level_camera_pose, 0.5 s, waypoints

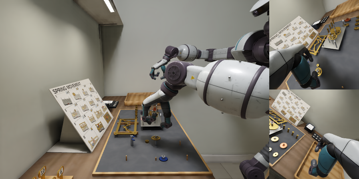R 186 142 1317, 0 100 1, -100 0 -7, 19, tips 24 31 133, 25 86 135, 9 54 93. L 79 262 643, 0 100 -1, 77 0 -63, 26, tips 24 -26 134, 25 -90 135, 9 -54 92. Base. Camera 357, 0 16 99, 100 3 0
R547535579500600501400500493019t500500500i500500500m500500500 L520566411500600499577500437026t500500500i500500500m500500500 B500500500

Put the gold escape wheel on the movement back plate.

R546536579500600500400500493019 L520573408500600500576499435026
